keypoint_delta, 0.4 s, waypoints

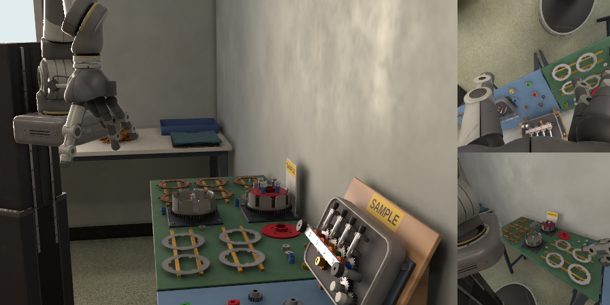R -302 252 1169, 0 100 0, 36 0 93, 152, tips 0 -93 176, 30 125 157, 0 90 178, -30 125 157. Base. Camera 594, 0 22 98, 100 1 0

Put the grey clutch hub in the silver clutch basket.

R494498500502501500502501500t500500500i500500500r500500500 B525501530
